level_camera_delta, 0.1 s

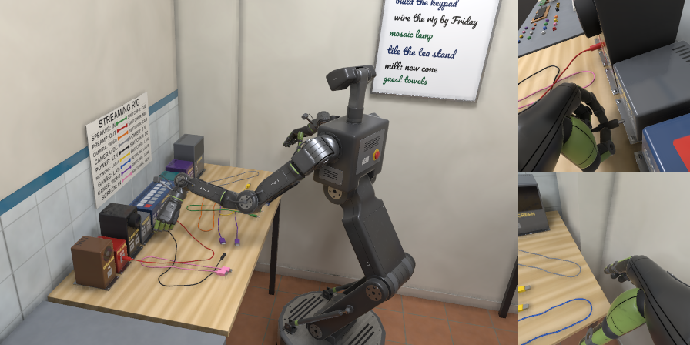R 201 847 2163, -40 88 -26, -52 2 86, 96, tips 15 -12 123, 21 106 124, 4 106 125, -13 107 122, -28 104 102. L -369 991 1560, -35 94 5, 13 -1 99, 1, tips 18 -34 107, 20 -54 109, 6 -45 62, -10 -43 55, -22 -42 51. Base. Camera 1826, 2 42 91, 100 -4 0

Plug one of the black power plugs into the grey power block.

R500500500500500500500t500500500r500500500l500500500 L494500501499500500499t500491495i501511493m500500500r500500500l500500500 B500500500
